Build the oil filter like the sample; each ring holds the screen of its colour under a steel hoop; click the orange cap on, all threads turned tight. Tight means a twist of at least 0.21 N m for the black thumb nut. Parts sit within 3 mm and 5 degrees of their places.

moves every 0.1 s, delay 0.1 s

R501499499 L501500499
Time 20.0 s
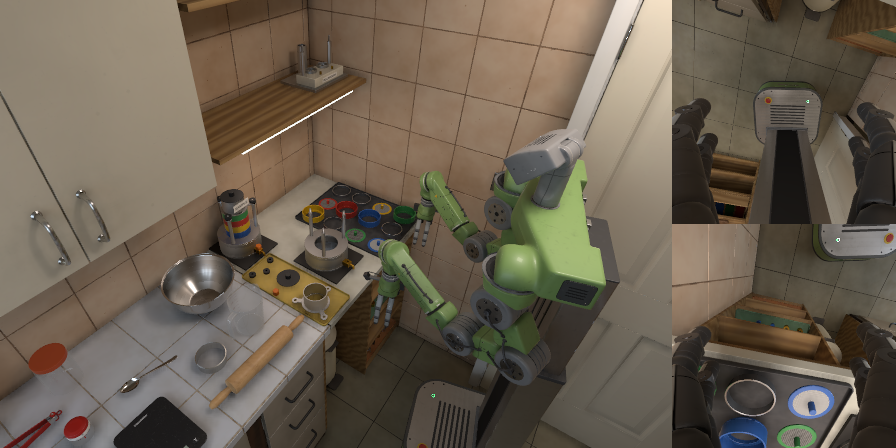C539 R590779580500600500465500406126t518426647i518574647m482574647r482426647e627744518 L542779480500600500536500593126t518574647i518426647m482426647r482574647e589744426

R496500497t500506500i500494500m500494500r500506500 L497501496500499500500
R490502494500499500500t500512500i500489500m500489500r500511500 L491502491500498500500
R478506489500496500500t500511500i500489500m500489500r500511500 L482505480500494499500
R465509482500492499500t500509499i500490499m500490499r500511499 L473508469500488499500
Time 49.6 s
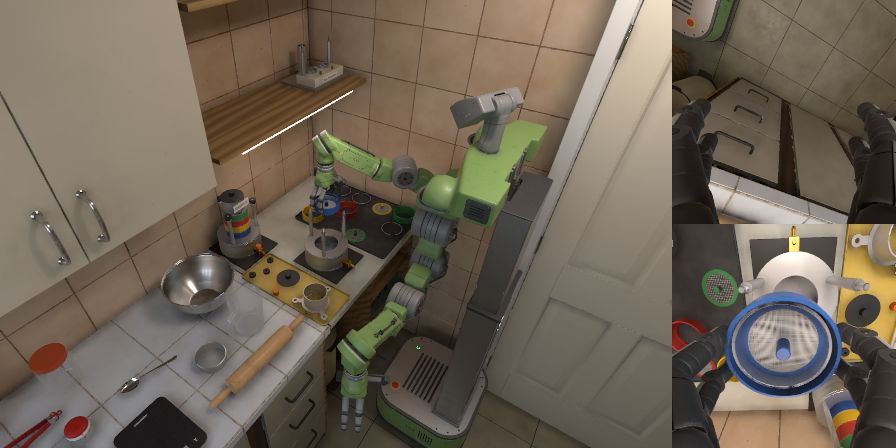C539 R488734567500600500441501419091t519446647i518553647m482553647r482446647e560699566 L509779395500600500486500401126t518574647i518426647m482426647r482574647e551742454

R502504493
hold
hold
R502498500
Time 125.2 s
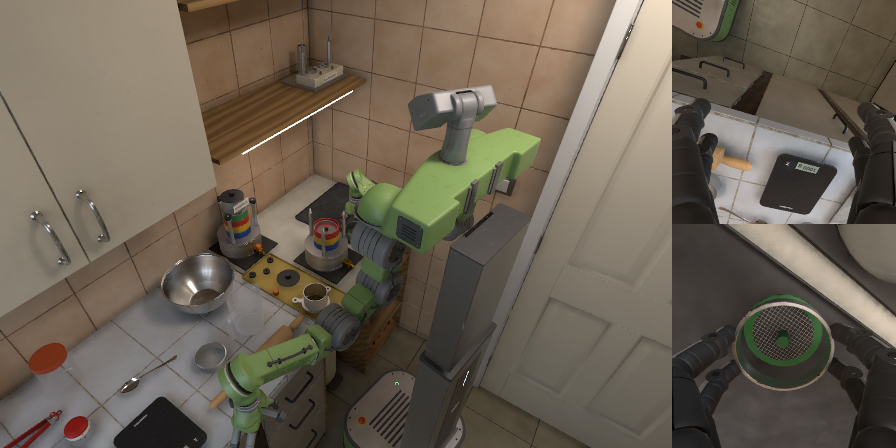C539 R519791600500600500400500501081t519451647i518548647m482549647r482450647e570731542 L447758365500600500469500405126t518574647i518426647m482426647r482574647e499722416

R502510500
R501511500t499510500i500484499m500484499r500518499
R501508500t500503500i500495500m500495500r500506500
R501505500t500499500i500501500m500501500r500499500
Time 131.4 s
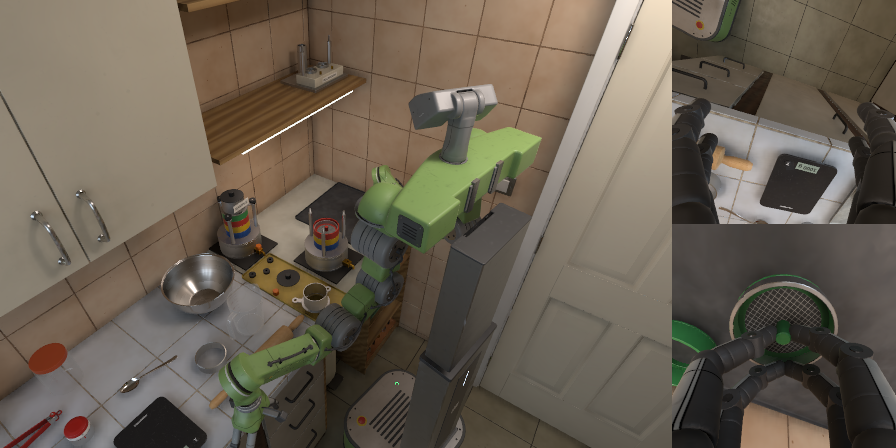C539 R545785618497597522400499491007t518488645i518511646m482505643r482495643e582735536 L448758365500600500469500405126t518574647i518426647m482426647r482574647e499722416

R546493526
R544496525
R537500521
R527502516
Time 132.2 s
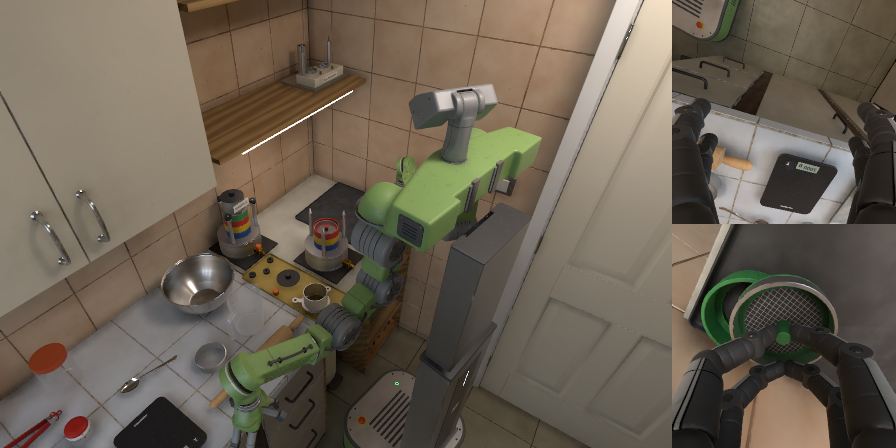C539 R570784633498597522400500491008t518488646i518511646m482505643r482495643e588733544 L448758365500600500469500405126t518574647i518426647m482426647r482574647e499722416

hold
hold
Rt500520490m500477487r500523487
hold
R504500501499500502500
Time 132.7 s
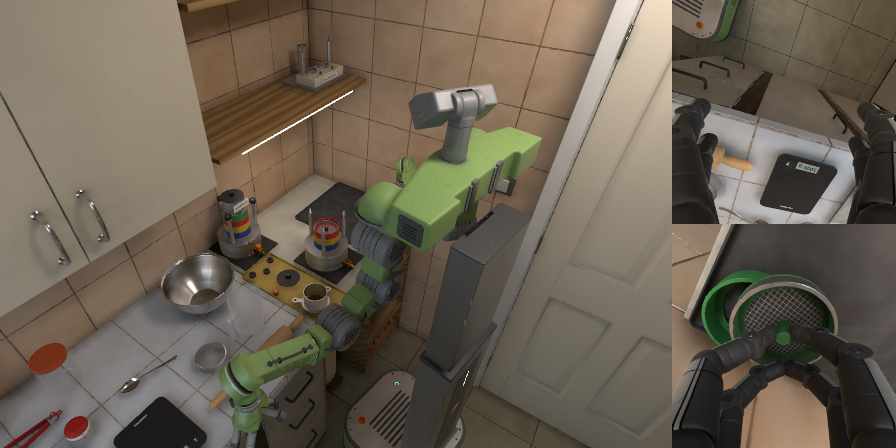C539 R570784632498597523400500491008t518488646i518511646m482505643r482495643e588733544 L448758365500600500469500405126t518574647i518426647m482426647r482574647e499722416

R508500502498500506500
R513501504497500508500
R517502505497500508500t500519490i500472484m500478487r500522487
R517503506497500507500
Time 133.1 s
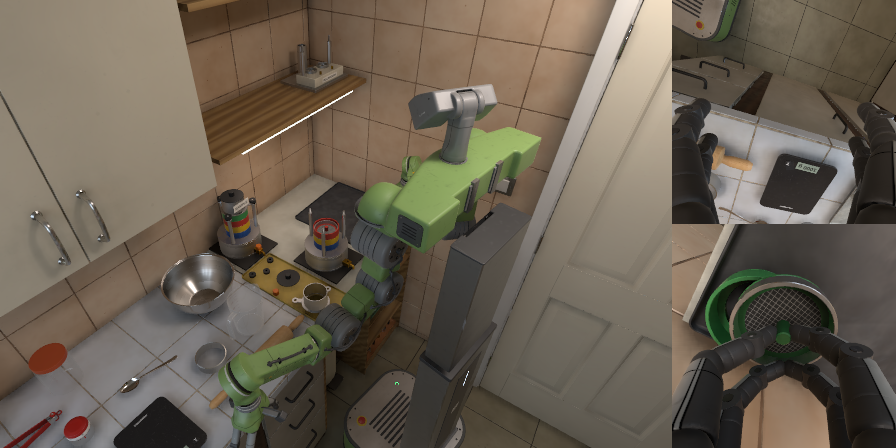C539 R574785634489598519401490491008t518488645i518511646m482505644r482495644e591733546 L448758365500600500469500405126t518574647i518426647m482426647r482574647e499722416

R514504505497500506500t500518491i500473486m500479488r500521488
R510504503498500504500
R507503502
R507501502
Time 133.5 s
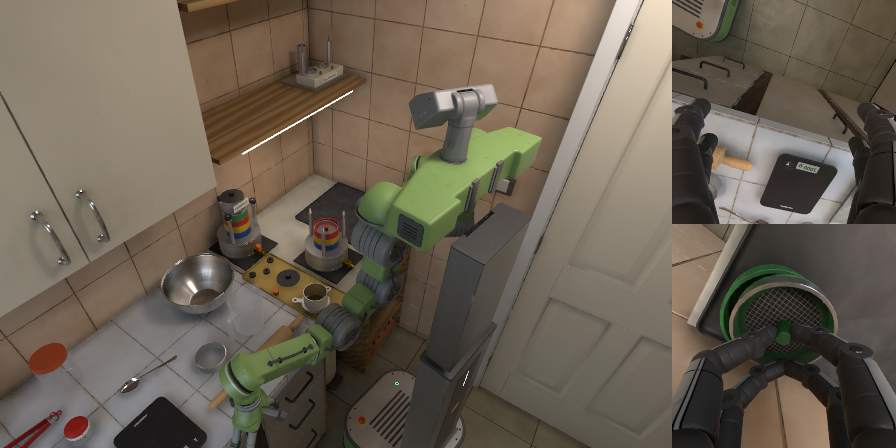C539 R578787636483597516402484492008t518488646i518511646m482505644r482495644e593732549 L448758365500600500469500405126t518574647i518426647m482426647r482574647e499722416

R508499502
R507500501501500498500
R503502500502500495500
R499504499504500491500
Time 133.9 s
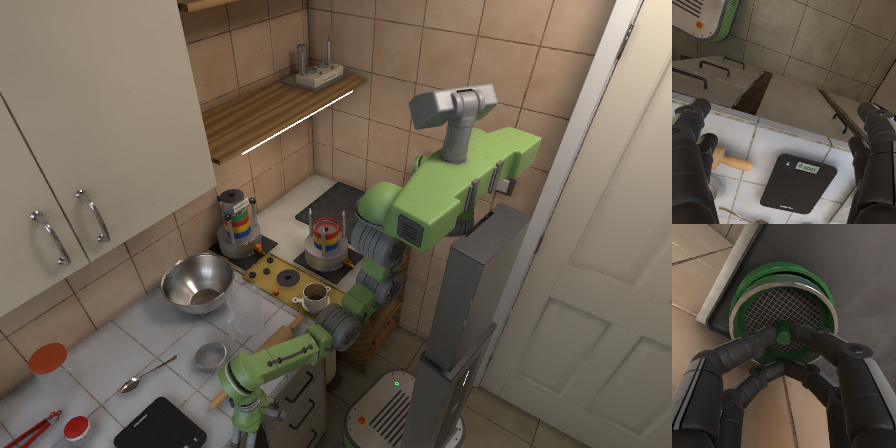C539 R580788637486597517401487491008t518488645i518511646m482505644r482495644e593732549 L448758365500600500469500405126t518574647i518426647m482426647r482574647e499722416

R497505498505500489500
R497504498504500491500
hold
hold
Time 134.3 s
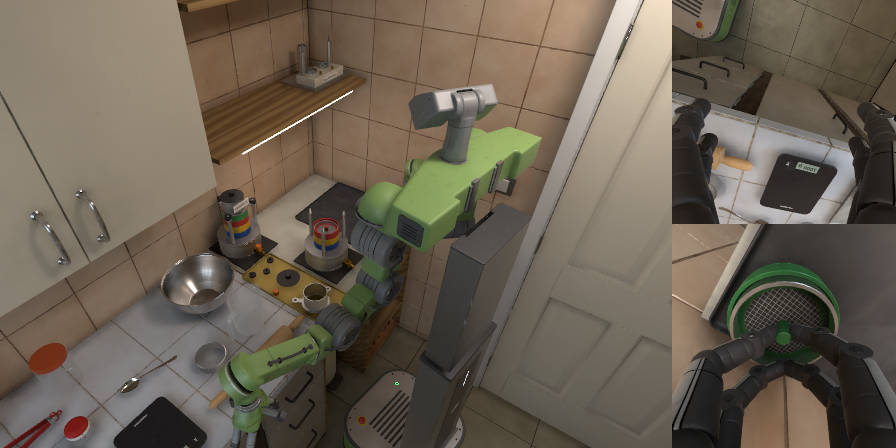C539 R579790636497597522400499491008t518488645i518511646m482505644r482495644e591734546 L448758365500600500469500405126t518574647i518426647m482426647r482574647e499722416

R501499499500500500500
hold
hold
hold
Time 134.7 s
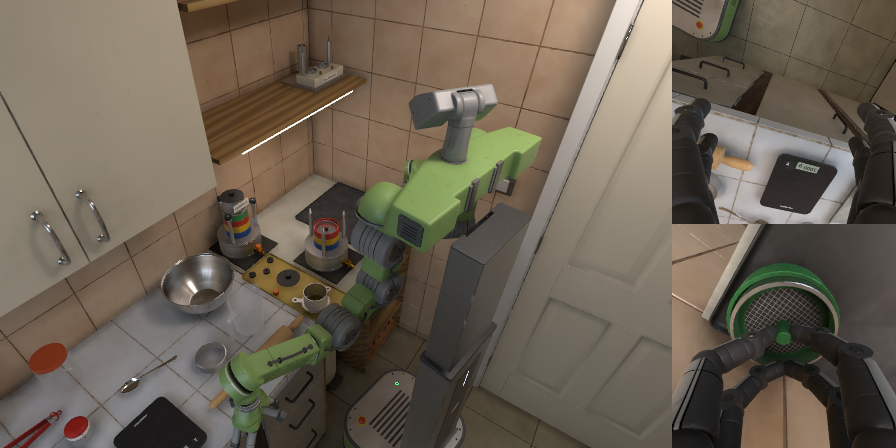C539 R579790636498597522400500491008t518488645i518511646m482505644r482495644e591734546 L448758365500600500469500405126t518574647i518426647m482426647r482574647e499722416

hold
hold
R501499499
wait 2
R501504499
R501508499
R501509499
R501507500t500514494i500479490m500484492r500516492
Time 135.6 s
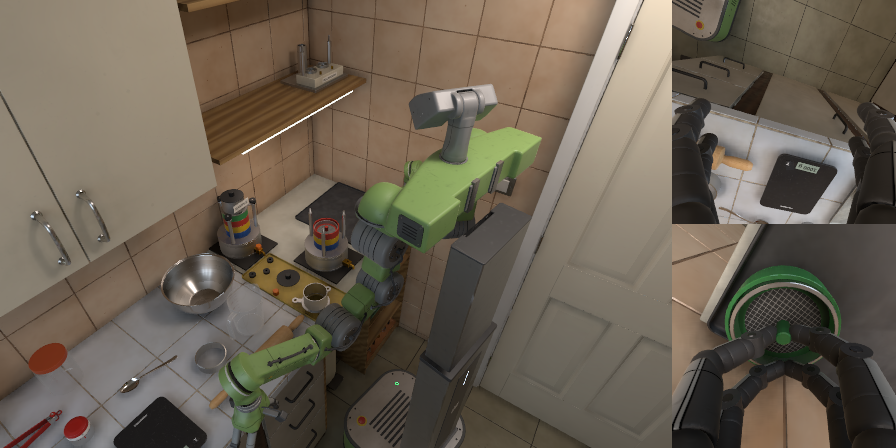C539 R579792636498597522400500491008t518488645i518511646m482505644r482495644e591735546 L448758365500600500469500405126t518574647i518426647m482426647r482574647e499722416

R501505500t500505498i500493497m500494497r500506497
R501503499t500499500i500501500m500501500r500499500
R501501499t500499500i500501500m500501500r500499500
Rt500498500i500501500m500501500r500499500
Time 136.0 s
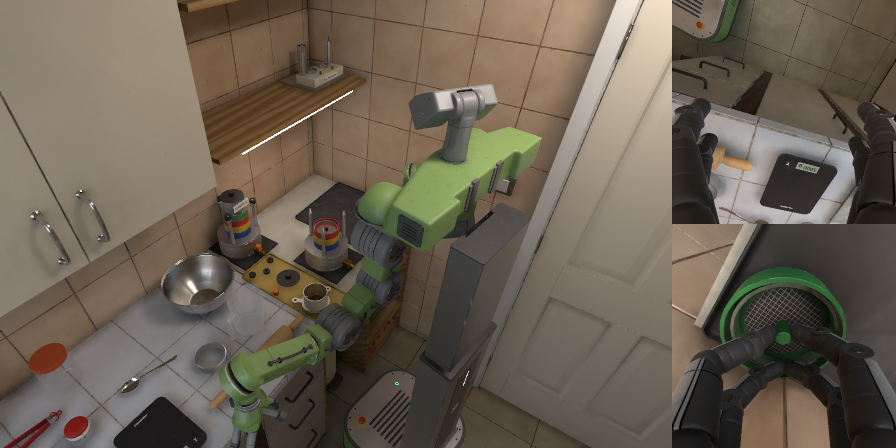C539 R579794636498597522400500491012t518486646i518514646m482507644r482493644e591735546 L448758365500600500469500405126t518574647i518426647m482426647r482574647e499722416

Ri500501500m500501500r500499500
hold
R501498500
R501495500i500501500m500503500r500497500
R501491500i500502500m500506501r500494501
R501488499m500507502r500493502
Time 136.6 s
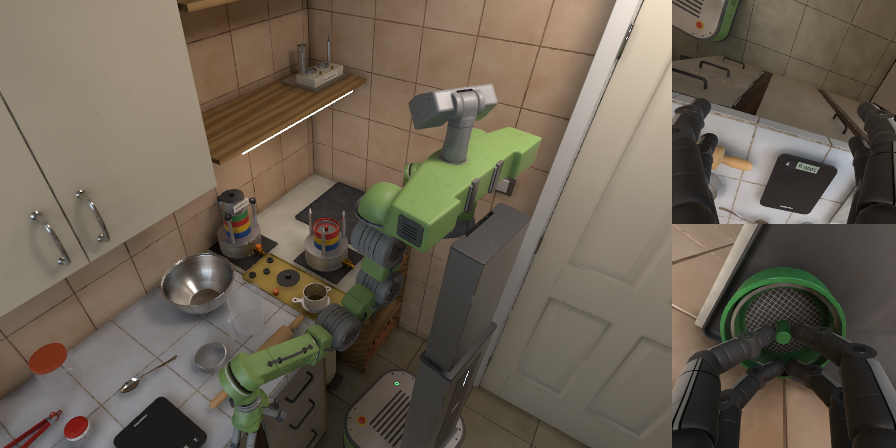C539 R579793636498597522400500491014t518485646i518515646m482508644r482492644e591735546 L448758365500600500469500405126t518574647i518426647m482426647r482574647e499722416

R501488498499501500500t500499501r500494502
R502489496497503501500t500496500i500503500m500506501r500494501
R502493496493506501500t500491501i500508500m500510501r500490501
R502495496489508500500t500486500i500514500m500515500r500486500
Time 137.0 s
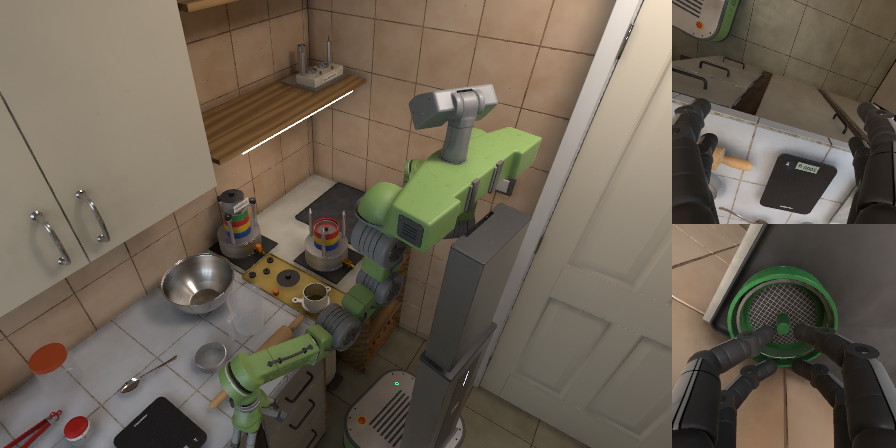C539 R580789635497598521400499493017t518484646i518517647m482515646r482484646e591734546 L448758365500600500469500405126t518574647i518426647m482426647r482574647e499722416

R501496496488509500500t500484500i500517500m500518500r500482500
R501497497490508500500t500483500i500519500m500519500r500481500
R501499497492506500500t500482500i500519500m500519500r500481500
R501499497495504499500t500482500i500519500m500519500r500481500
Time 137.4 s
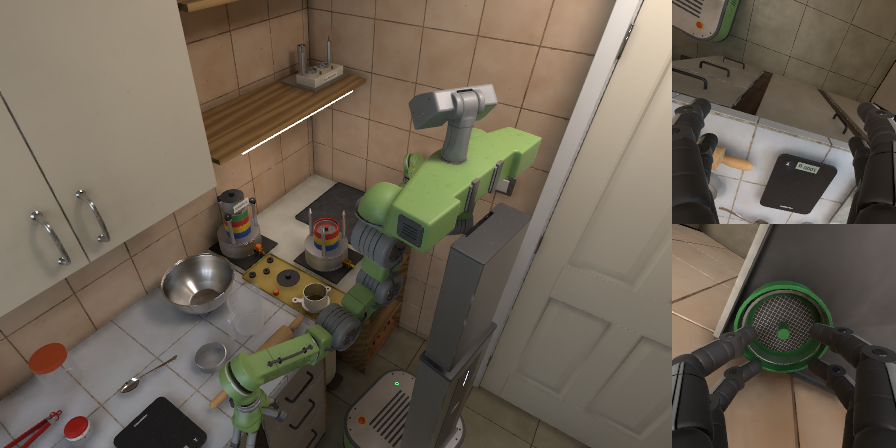C539 R580787633499600505400499506058t518463647i518536647m482537647r482464647e590729555 L448758365500600500469500405126t518574647i518426647m482426647r482574647e499722416

R501499497497502499500t500482500i500519500m500519500r500481500
R500499497498501500500t500485500i500516500m500516500r500484500
hold
hold
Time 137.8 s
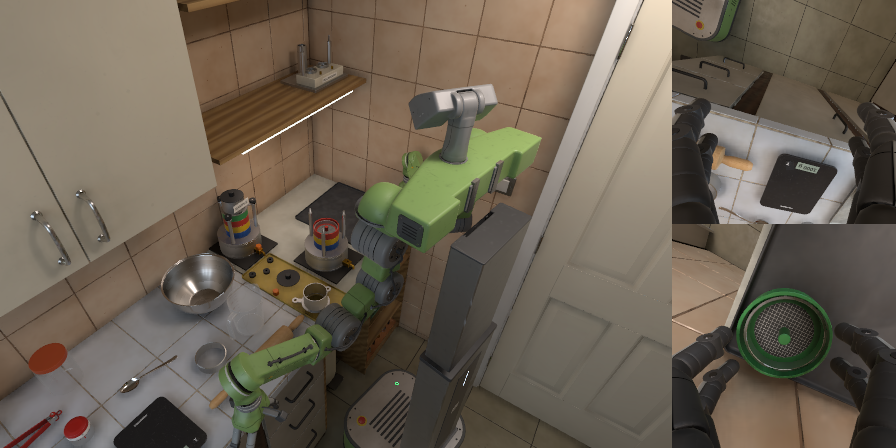C539 R580787632500600500400500509097t518443647i518556647m482556647r482444647e590728556 L448758365500600500469500405126t518574647i518426647m482426647r482574647e499722416

hold
hold
R502505500
R502510500
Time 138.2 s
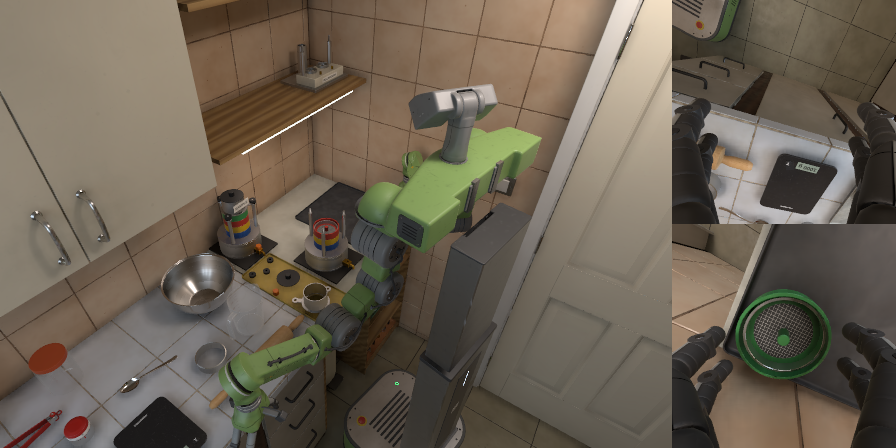C539 R580787632500600500400500509106t518439647i518561647m482561647r482440647e590728556 L448758365500600500469500405126t518574647i518426647m482426647r482574647e499722416

R501515500
R500515500t501504500i500498500m500498500r500502500
R501512500t501506500i500493500m500492500r500507500
R501506500i500491500m500490500r500509500
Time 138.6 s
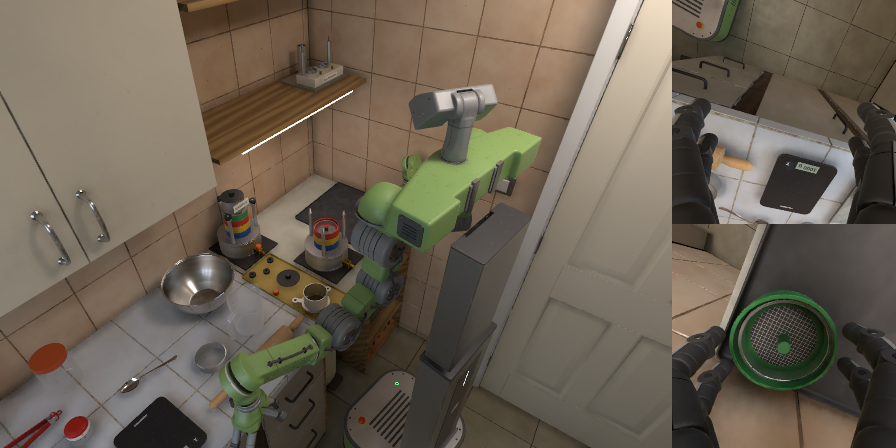C539 R580794632500600500400500509103t518441647i518560647m482560647r482440647e590730556 L448758365500600500469500405126t518574647i518426647m482426647r482574647e499722416

R501502500500500500500i500496500m500496500r500504500
Rt500497500i500501500r500500499
Rt500510501i500483501m500482501r500519501
Rt500524500i500463497m500462497r500538497
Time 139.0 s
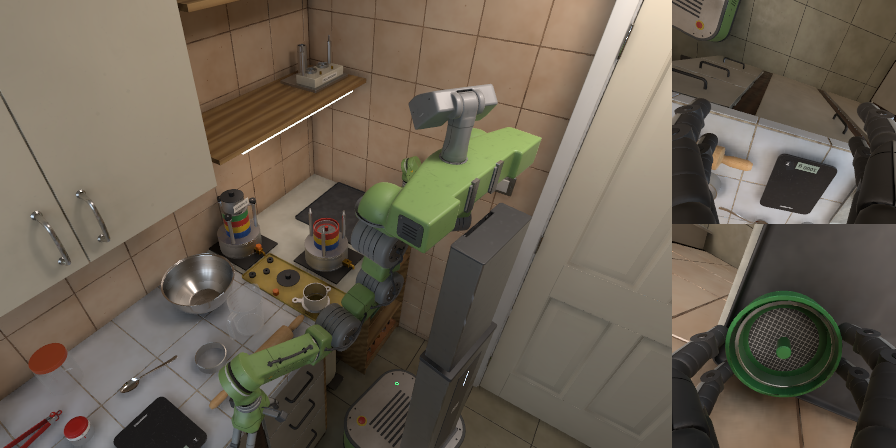C539 R580795633500600500400500509097t519443647i518556647m482556647r482444646e590730556 L448758365500600500469500405126t518574647i518426647m482426647r482574647e499722416

Rt500534497i500450491m500449491r500551491
R501494499m500450490
R500487498
R493478495500499500500
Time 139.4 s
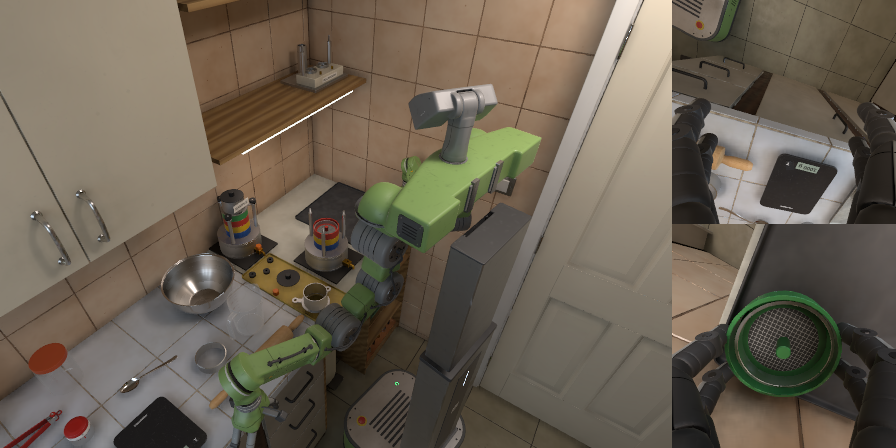C539 R580792632500600500400500509090t520447647i518552647m482553647r482446647e590729556 L448758365500600500469500405126t518574647i518426647m482426647r482574647e499722416

R484473488500497500500t498530497i500454491m500453491r500548491
R474467482500495500500t498528498i500456493m500456493r500545493
R466463479500493500500t498525498i500459494m500459494r500542494
R462461478500491500500t498524499i500462495m500461495r500539495
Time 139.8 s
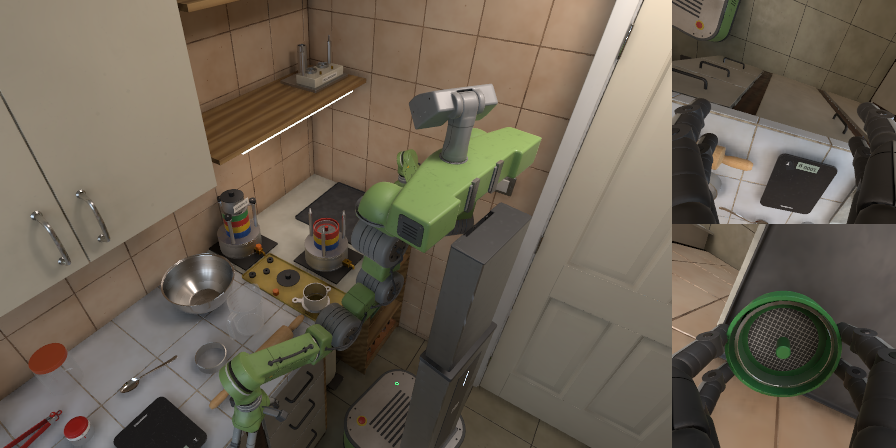C539 R570780626500600500400500502090t520446647i518553647m482553647r482446647e587727551 L448758365500600500469500405126t518574647i518426647m482426647r482574647e499722416

R461462478499489500500t499522499i500464496m500463496r500537496
R461464479499488500500t499521499i500465496m500464496r500536496
R461465479499488500500i500466497m500465497r500535497
R460465479499487500500t498520500m501466497
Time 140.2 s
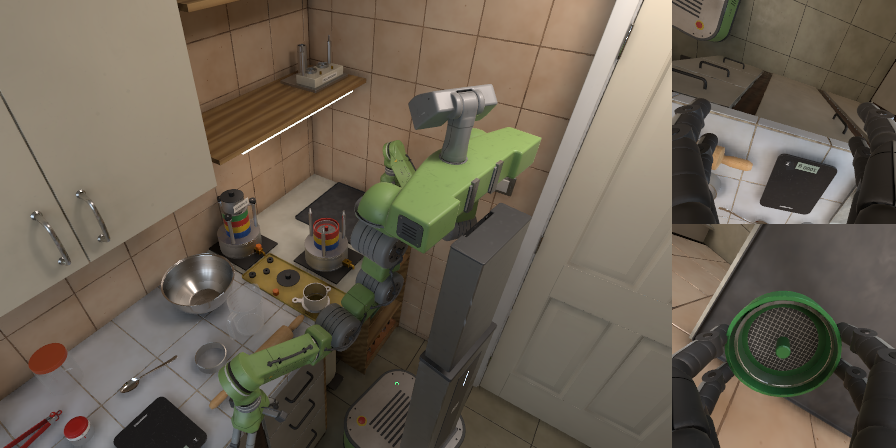C539 R553765617501600500401501486091t520446647i518553647m482553647r482446647e581721548 L447758365500600500469500405126t518574647i518426647m482426647r482574647e499722416

R460465478499487501500i501467497
R459466478500486501500r501535497
R459467477500486501500t499522499i501465496m501464496r501536496
R459468476499485500500i501465496m501464496r501537496
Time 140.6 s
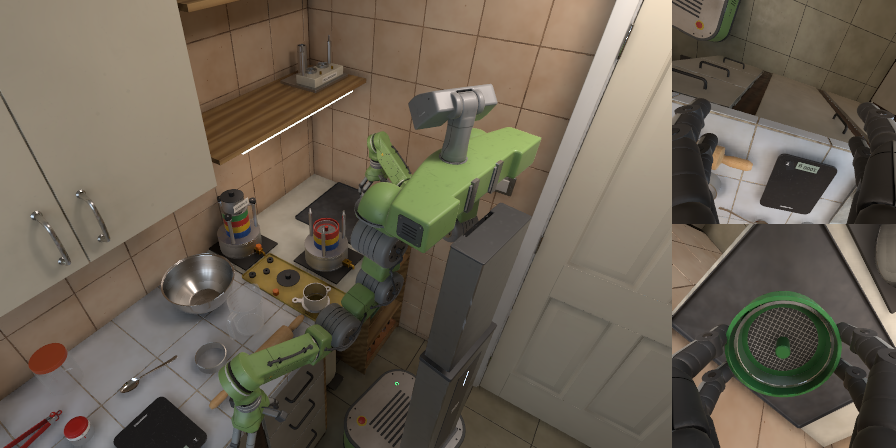C539 R535751608500600501406500467091t520446647i518553647m482553647r482446647e574712546 L448758365500600500469500405126t518574647i518426647m482426647r482574647e499722416

R459470475499485500500
R458473473500484500500
R458475472500484501500t498523499i501464496m501463496r501538496
R459477469499484501500
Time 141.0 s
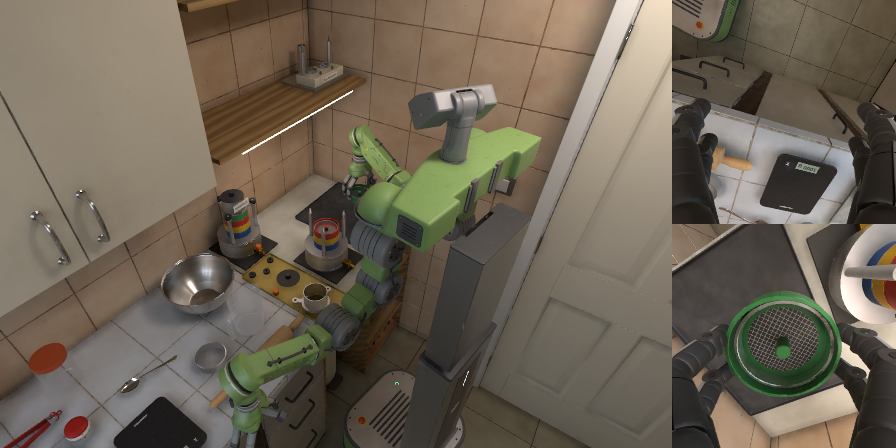C539 R520741599501600501414501448091t520446647i518553647m482553647r482446647e568705544 L447758365500600500469500405126t518574647i518426647m482426647r482574647e499722416

R460481466499484501500
R461485463500484501500
R463490461500485500500
R465495459499487500500i501464496m501463495r501538496e484493486 Le500501500
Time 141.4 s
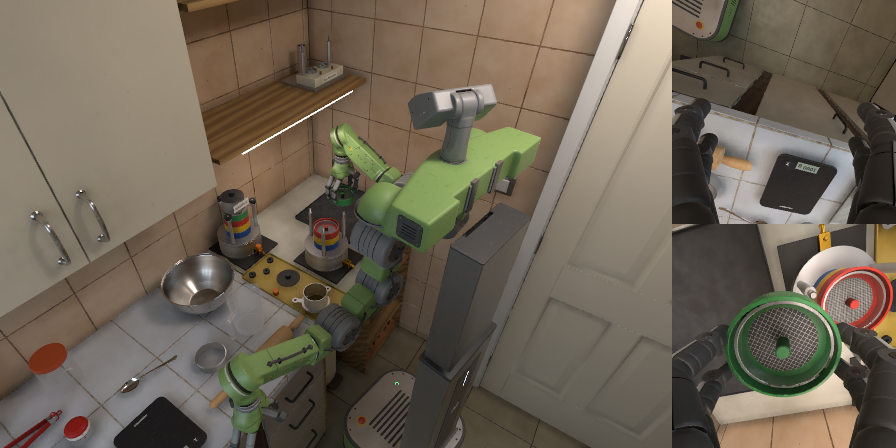C539 R500733582501600500430501428091t520446647i518553647m482553647r482446647e558697539 L447758365500600500469500405126t518574647i518426647m482426647r482574647e499722416

R469499458499488501500e486498485
R477502464500491501500e490503487
R485504473500495501500i501464496m501463495r501538496e493504489
R492504483i501464496m501463496r501538496e496503494
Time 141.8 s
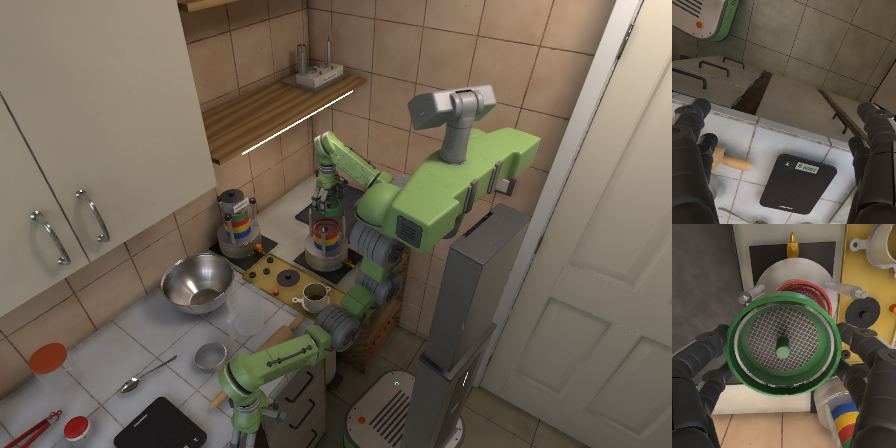C539 R489734568501600501440501420091t520446647i518553647m482553647r482446647e554697535 L447758365500600500469500405126t518574647i518426647m482426647r482574647e499722416

R497503491499499501500i501464496m501463496r501538496e498502497
Ri501464496m501463496r501538496
Ri501464496m501463495r501538496
R502499500500500500500i501464496m501463495r501538496
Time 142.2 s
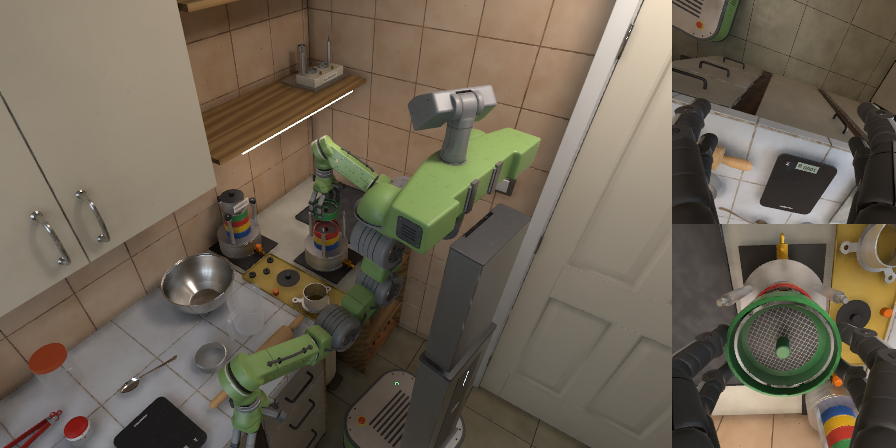C539 R487735564500600500441500419091t520446647i518553647m482553647r482446647e553698533 L448758365500600500469500405126t518574647i518426647m482426647r482574647e499722416

Ri501464496m501463495r501538496
R502499500i501464496m501463496r501538496
R502505500i501464496m501463496r501538496
R502514500i502464496m502463496r502538496
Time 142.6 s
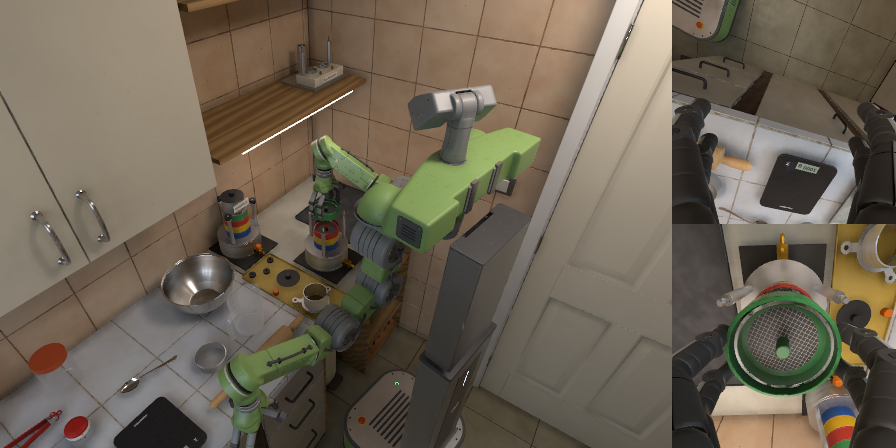C539 R487736564500600500441500419091t520446647i518553647m482553647r482446647e553699533 L447758365500600500469500405126t518574647i518426647m482426647r482574647e499722416

R502526500i502464496m502463495r502538496
R502533500i502464496m502463495r502538496e503522498
R502528500i502464496m502463495r502538496e504516498 Le500498500
R502519499i502464496m502463496r502538496e503510498
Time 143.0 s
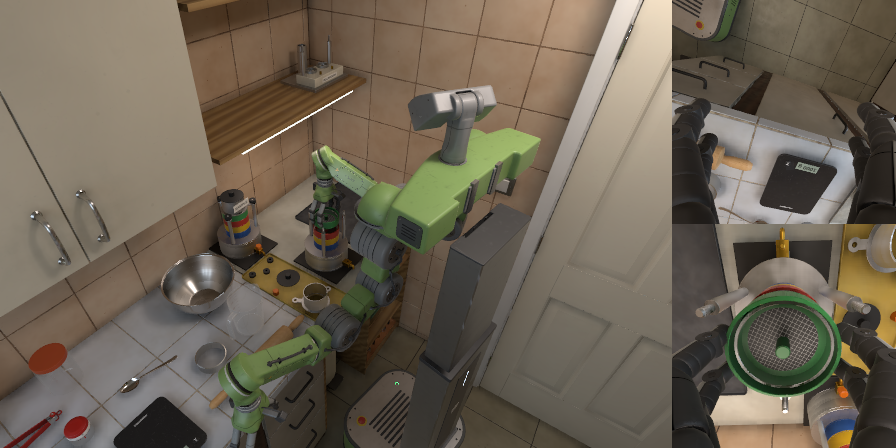C539 R488748565501600500441500419091t520446647i518553647m482553647r482446647e554706532 L447758365500600500469500405126t518574647i518426647m482426647r482574647e499722416

R502510499i502464496m502463496r502538496
R502507499i502464496m502463496r502538496
Ri502464496m502463495r502538496
Ri502464496m502463495r502538496
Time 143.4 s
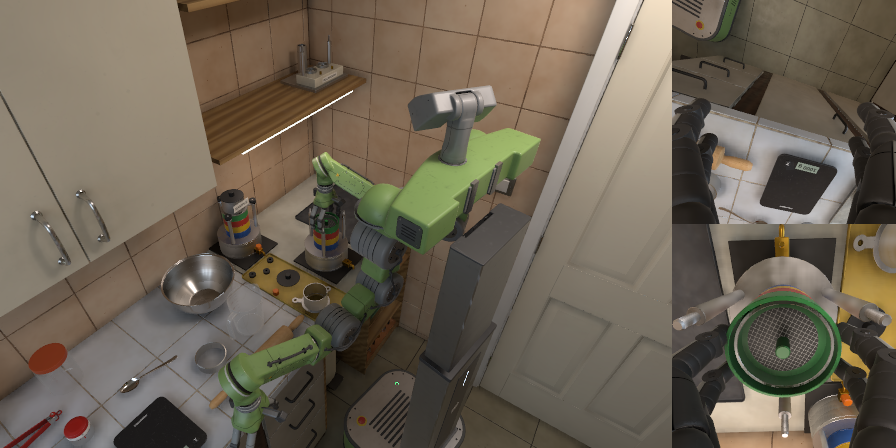C539 R488752564500600500441500419091t520446647i518553647m482553647r482446647e555708532 L447758365500600500469500405126t518574647i518426647m482426647r482574647e499722416

R502499500i502464496m502463495r502538496
Ri502464496m502463496r502538496
R502500500t499517500i501472498m501472498r501529498 L501499501t500497500i500503500m500503500r500497500
R502499500t499506501i501491501m501490501r501510501 L498496505t500492500i500509500m500509500r500491500
R502498500t500499500i500501500m500501500r500499500 L493493512t500488500i500512500m500512500r500488500
Rt500499500i500501500m500501500r500499500 L486493527t500489500i500511500m500511500r500489500
Rt500499500i500502500m500502500r500499500 L481495540501499501500t500492500i500511500m500511500r500489500
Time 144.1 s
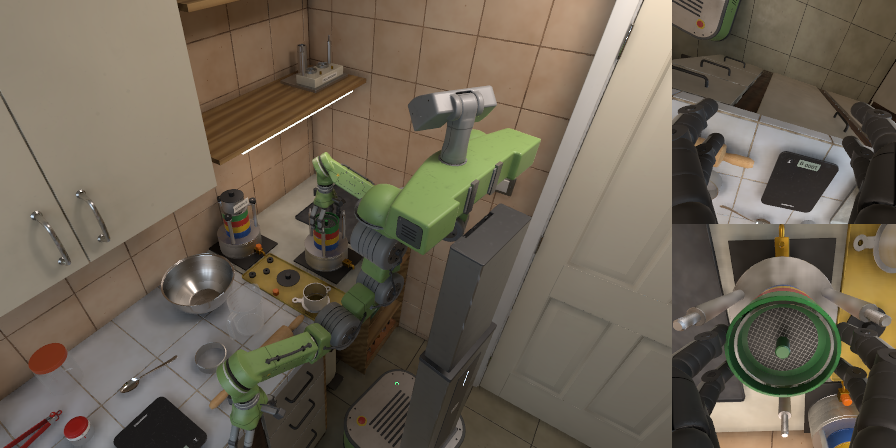C539 R488752564500600500441500419093t520445647i518554647m482554647r482445647e555709532 L446757367500600500469500405116t518566647i518435647m482435647r482565647e498721417

Rt500498500i500502500m500502500r500498500 L479498549t500494500i500504500m500504500r500496500
R501497500t500494500i500505500m500505500r500495500 L480498553501498501500t500495500i500504500m500504500r500496500
R502492500t499495500i500506500m500506500r500495500 L484498554502498501500t500501500i500505500m500505500r500495500
R502485500m500504500r500497500 L486498555t500493501i500522500m500522500r500478500
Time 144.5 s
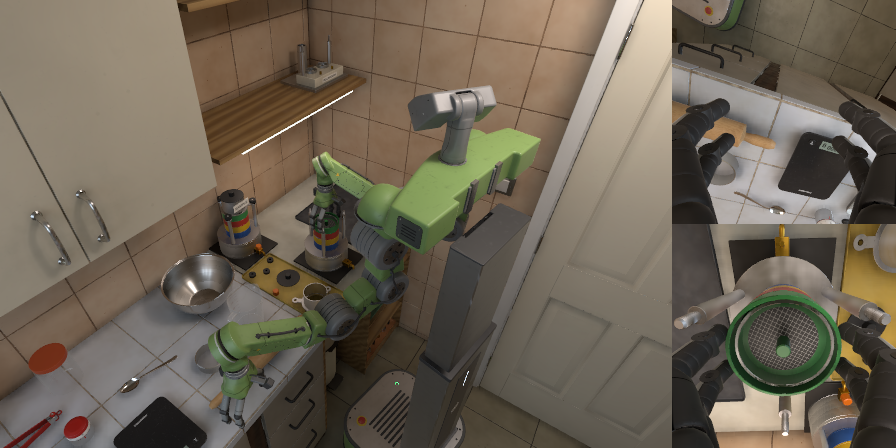C539 R488751564500600500441500419099t520441647i518557647m482557647r482442647e555708532 L437756386499600500470500404097t518556647i518443647m482443647r482557647e498721425

R502476500i500502500 L489498556502499501500t500500499i500501500m500501500r500499500
R502471501t499500499i500500499e497490501 L491498556502498502500t500493500i500507500m500507500r500493500e508494520
R506474506t500501499 L493498557t500501499i500490499m500490499r500510499
R512482515 L495497558501498501500
